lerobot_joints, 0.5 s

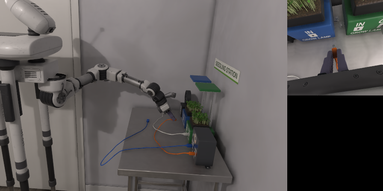R joints -61 103 99 95 -77 -51 -44, 897 140 68, 60 2 -80, 3 -100 0, 12. Torso joints 607. Camera 657 -1081 612, 4 95 -32, 100 -2 5
{"j1.pos": -61.3, "j2.pos": 102.5, "j3.pos": 99.0, "j4.pos": 94.7, "j5.pos": -76.7, "j6.pos": -50.6, "j7.pos": -44.2, "grip.pos": 11, "t1.pos": 607.0}

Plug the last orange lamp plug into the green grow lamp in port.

{"j1.pos": -61.6, "j2.pos": 101.5, "j3.pos": 97.9, "j4.pos": 94.0, "j5.pos": -79.7, "j6.pos": -49.6, "j7.pos": -36.9, "grip.pos": 0, "t1.pos": 607.1}
